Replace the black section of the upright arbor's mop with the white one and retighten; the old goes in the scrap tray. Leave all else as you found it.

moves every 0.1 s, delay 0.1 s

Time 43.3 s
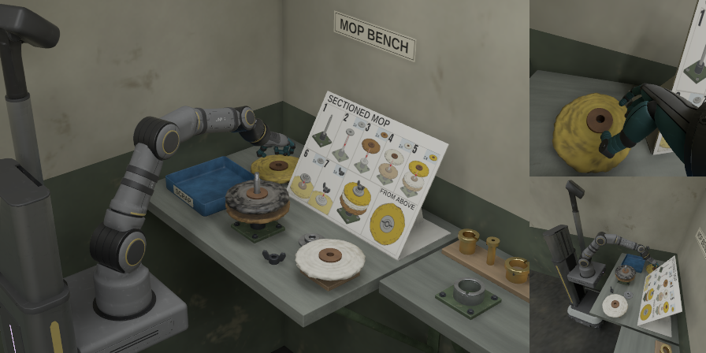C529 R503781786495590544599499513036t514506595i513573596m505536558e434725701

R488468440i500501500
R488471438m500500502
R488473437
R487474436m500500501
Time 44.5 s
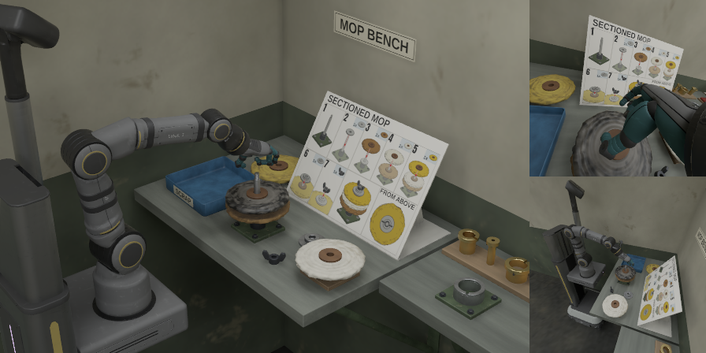C529 R491757725495590544599499513038t513505595i513574596m505537562e403713658

R499528490
R501534496
R501531499
R501525500
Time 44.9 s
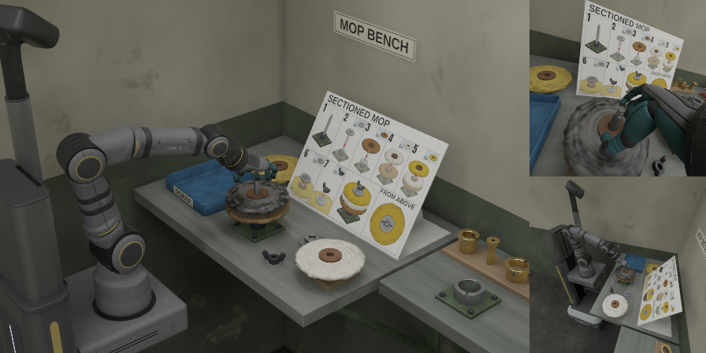C529 R490766721495590543599500513038t513505595i513574596m505537562e400714655

R500519500
R501514501
R501509501
hold
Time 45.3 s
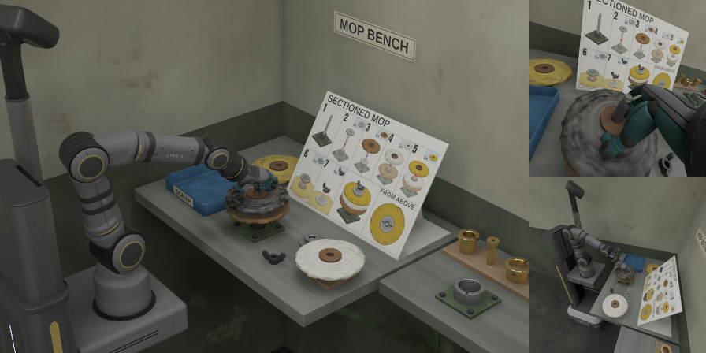C529 R490773721495590543599500513038t513505595i513574596m505537562e402713656

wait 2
Rt499505496i500494496
Rt500511496i501489496
Rt500508500i501493500m500500499
Rt500505502i501495501m500500498
